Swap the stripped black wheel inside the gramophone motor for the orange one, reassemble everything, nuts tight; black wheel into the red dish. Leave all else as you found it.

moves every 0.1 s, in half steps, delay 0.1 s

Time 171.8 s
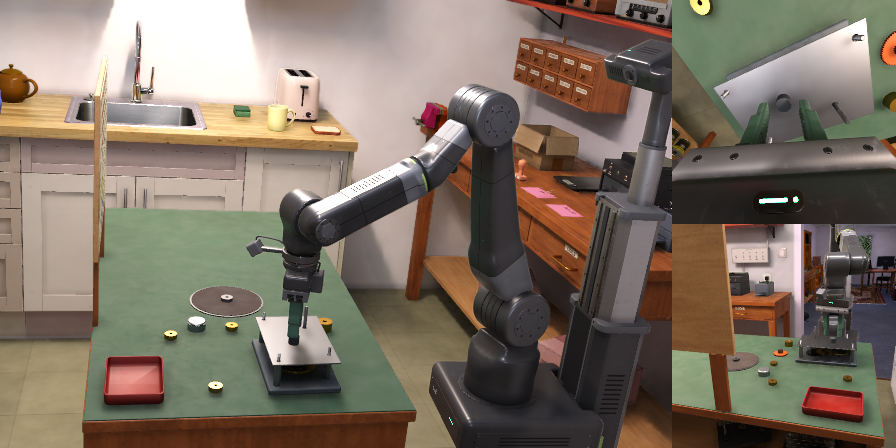C519 R498681613501600500507500600037e574573632

R502524501
R502514501
hold
hold
R502498501499500502471
hold
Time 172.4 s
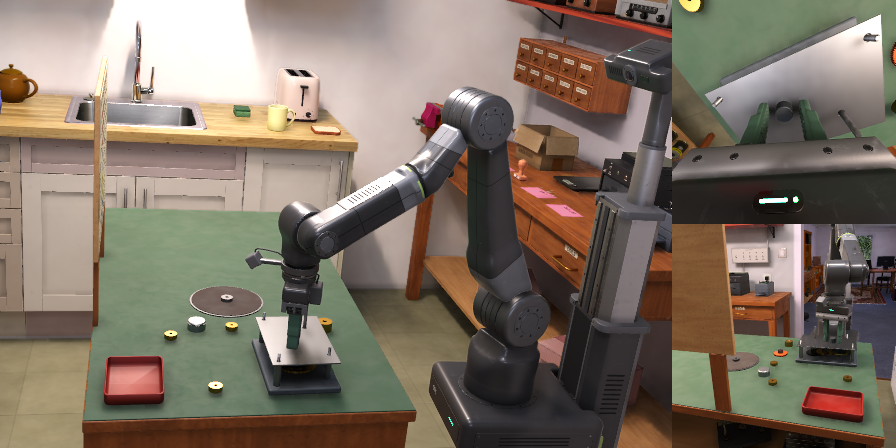C519 R498685613501600500507500600037e571574631

hold
R502498501
hold
hold
hold
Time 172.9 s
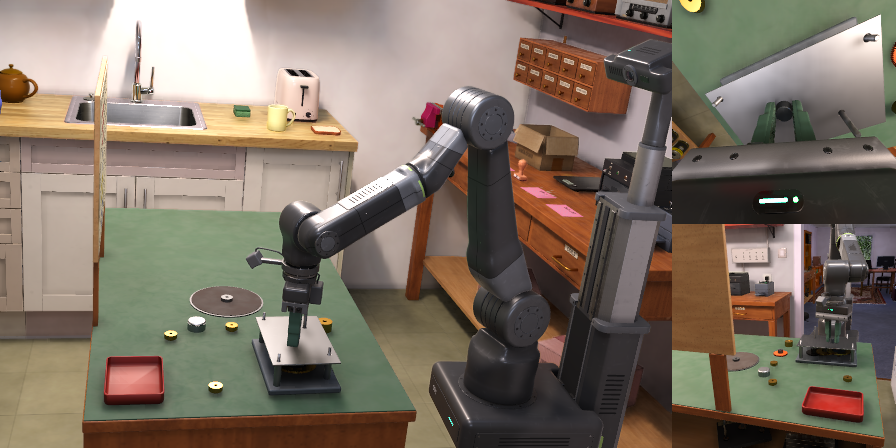C519 R498685613500600500507500600020e572574631

hold
R502484501
R502472501
R502462501
R502458501
R502458501
R502462501
